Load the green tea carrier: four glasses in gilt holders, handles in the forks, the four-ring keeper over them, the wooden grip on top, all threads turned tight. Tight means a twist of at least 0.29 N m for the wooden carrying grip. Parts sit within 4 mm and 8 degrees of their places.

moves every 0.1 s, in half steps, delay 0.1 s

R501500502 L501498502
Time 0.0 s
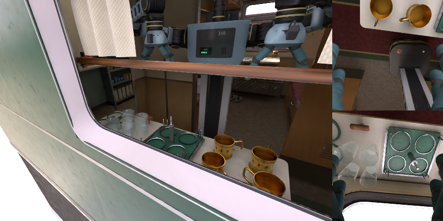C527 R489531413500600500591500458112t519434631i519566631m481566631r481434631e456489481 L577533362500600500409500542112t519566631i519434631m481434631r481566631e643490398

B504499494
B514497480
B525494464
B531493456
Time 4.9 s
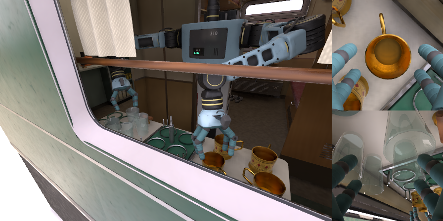C527 R448576416520590461588500547070t519457631i519543631m481543631r481457631e439511513 L533585343504596471401500486072t519544631i519456631m481456631r481544631e602508378

R521498519506540501500 L500528500501500502500
R528498526507556503500 L502540499t500495500i500505500m500505500r500495500
R530498528507560503500 L503546500
R527498525506556501500 L503548500t500495500
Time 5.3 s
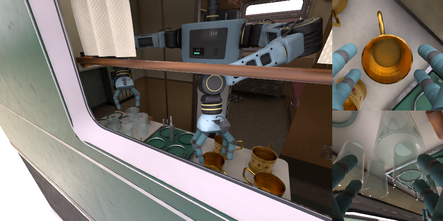C527 R451576419511591460596500527070t519457631i519543631m481543631r481457631e439511516 L533589343504596471401500486069t519542631i519457631m481457631r481543631e601510378

R520500518504540499500 L503538500t500495500i500505500m500505500r500495500
R513500511504524499500 L501526502t500495500i500505500m500505500r500495500
Lt500495500i500505500m500505500r500495500
Lt500501500i500500499m500505500r500495500
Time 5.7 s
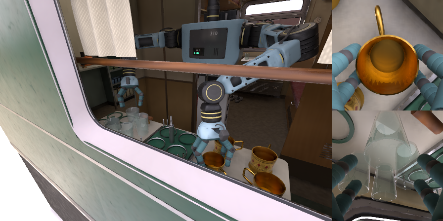C527 R454576422503592461600500506070t519457631i519543631m481543631r481457631e439511518 L533595343504596471401500486059t519537631i519462631m481462631r481537631e599513378

Lt500501500m500500499r500495500
Lt500496499i500506499m500506499r500494499
L501494502t500488498i500517498m500516497r500484497
L500486503500504500500t500482497i500526495m500526495r500475494
L485466510500516500500t500483497i500527494m500527494r500474493
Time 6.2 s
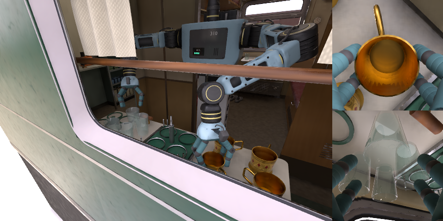C527 R454577422502592462600500506070t519457631i519543631m481543631r481457631e439511517 L533595343504596471401500486056t519535630i519463631m481464631r481534631e599513378

L468444520500532500500r500475494
R502498503 L440418540500556500500
L416400555500578500500
L395398567498598501500
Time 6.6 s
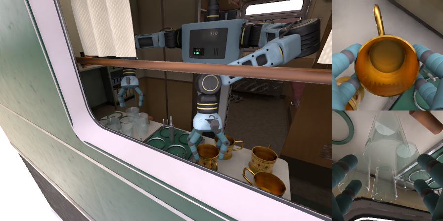C527 R454576422502592462600500506070t519457631i519543631m481543631r481457631e439511517 L527587346498596471400500505054t519535630i519464631m481465631r481534631e599510378

L383408573498610501500
L379438578498616501500
L377468582500620500500
L382508589500620500500
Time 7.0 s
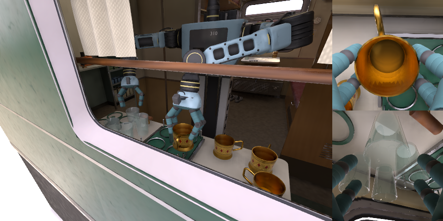C527 R454576422502592462600500506070t519457631i519543631m481543631r481457631e439511518 L509574357483596476419500559054t519535630i519464631m481465631r481534631e594505379

L388540594501618502500
L403560595500608503500
L422568590500594503500
L445558571500568503500
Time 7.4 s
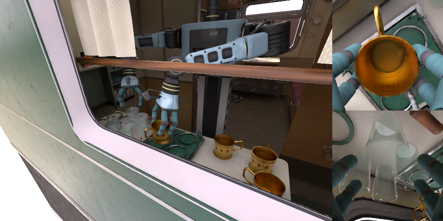C527 R454577422502592462600500506070t519457631i519543631m481543631r481457631e439511517 L491579371473596491468500595054t519535630i519464631m481465631r481534631e582510382

L466542549501546502500
L484524529501524502500
hold
hold
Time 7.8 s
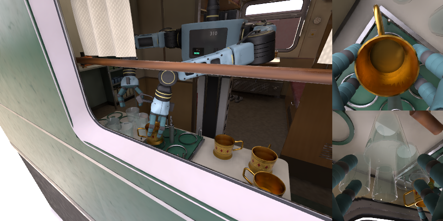C527 R454576422502592462600500506070t519457631i519543631m481543631r481457631e439511518 L484586379471596498493500600054t519535630i519464631m481465631r481534631e575515386

hold
L503498500
hold
R503500500
R503504500498500501500 L504500499
R503512500 L504504499499498498500
R503526500 L504512499499496498500
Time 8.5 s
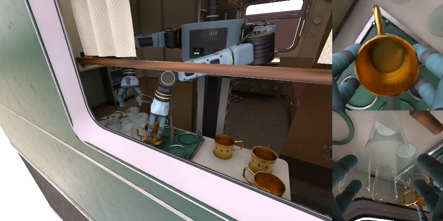C527 R454577422502592461600500506070t519457631i519543631m481543631r481457631e439511517 L484586379471596499494500600054t519535630i519464631m481465631r481534631e575516386

R500540500t500505500i500495500m500495500r500504500 L504520499
R500548500 L504524502
R503550500t500505500r500504500 L504526502500498500500
R503542500t500505500i500495500m500495500r500505500 L504522502
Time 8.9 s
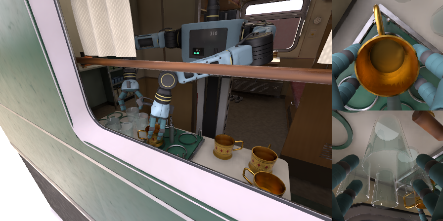C527 R453582422502592461600500506065t519460631i519541631m481541631r481459631e439512517 L484589379472596498492500600054t519535630i519464631m481465631r481534631e574517387

R504530502t500505500i500495500m500495500r500505500 L503516500
Rt500505500i500495500m500495500r500505500 L503508500
Rt500505500i500495500m500495500r500505500 L503504500t500488498i500520496m500520496r500481496
R503502500t500500501i500501500m500499500r500500499 Lt500496499i500507499m500507499r500494499
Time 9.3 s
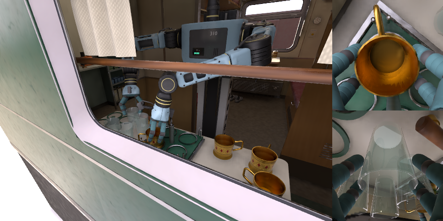C527 R454588422502592461600500506055t519465631i519536631m481536631r481463631e439514516 L484593379472596498492500600054t519535630i519464631m481465631r481534631e574519387

Rt500506500i500491499m500491499r500509499 L503500500500498500500t500501500i500499500m500499500r500501500
Rt500512497i500481496m500481496r500519496 L503498500t500503500i500497500m500497500r500503500
R503496500t500518496i500473493m500473493r500527494 L503494500t500505500i500495500m500495500r500505500
R503484500 L504480499500496500500t500509500i500491500m500491500r500510500
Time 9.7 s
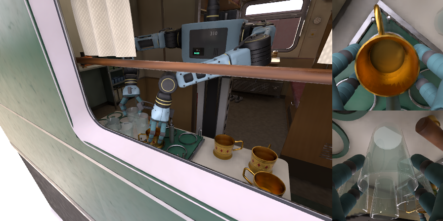C527 R454588422502592461600500506051t519467631i519535631m481534631r481466631e439514515 L484593379472596497491500600059t519537630i519462631m481463631r481536631e574519387

R503466500e498482501 L509464499500492500500
R503438500e499478508 L520440498500478500500t500504500i500496500m500495500r500506500e523460484
R503416500e501474512 L535422497500458500500r500502500e530444476
R507398495 L554410493500432500500
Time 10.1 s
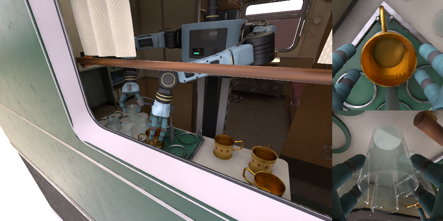C527 R453583422502592461600500506050t519468631i519534631m481534631r481467631e439512516 L486587379472596496485500599074t519545630i519455631m481455631r481545631e575516386

R514388485 L571404489502410499500t500500501
R529382462 L583408485502392499500
R547384438 L589416484502384499500
R566398409 L592434481502378499500
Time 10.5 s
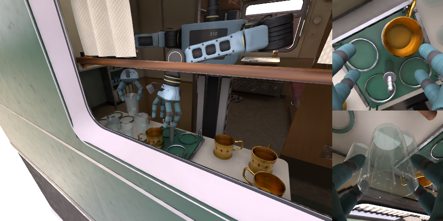C527 R456566419502592461600500505050t519468631i519534631m481534631r481467631e439508516 L496573377477596484442500581074t519545631i519455631m481455631r481545631e583505382

R581418389e507462368 L592454481502376499500
R590456375 L592474481503376498500
R594494370 L592492481503376498500
R594534373498502501500 L593508483503376498500
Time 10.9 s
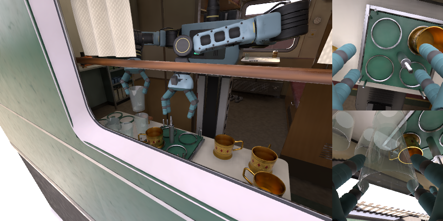C527 R468554402502592462600500506050t519468631i519534631m481534631r481467631e440503498 L510566374491596475404499529074t519545631i519455631m481455631r481545631e590499380

R588558379 L592522481502376499500
R574562401 L592536481502376499500e524512493
R559554424 L592548481502376499500e529518492
R538538453 L594554480502376499500e533524491
